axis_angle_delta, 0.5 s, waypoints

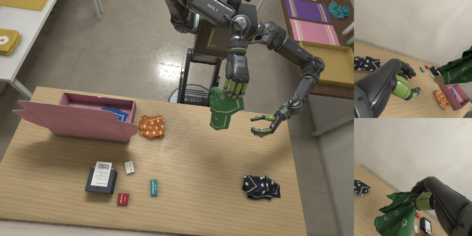R 526 -12 496, 35 3 -94, 93 9 35, 0, tips 17 49 122, 20 66 125, 4 57 127, -12 56 121, -27 58 109. L 522 177 251, -1 -95 -32, -100 2 0, 34, tips 15 -22 125, 21 -71 126, 4 -72 125, -13 -72 121, -28 -74 109. Base. Camera 931 -247 1082, -43 5 -90, -9 99 10

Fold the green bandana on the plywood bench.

right position: 0.1 0.0 0.2; rotation: -0.45 -0.46 -0.77 0.2; thumb: 0.0 1.1 -0.5; index: 0.0 -0.6 -0.2; middle: 0.1 -0.8 -0.4; ring: 0.0 0.0 0.0; little: 0.0 0.0 0.0
left position: -0.1 -0.1 -0.2; rotation: -0.60 0.38 0.70 1.4; thumb: 0.0 0.1 0.0; index: 0.0 0.0 0.0; ring: 0.0 0.0 0.0; little: 0.0 0.0 0.0
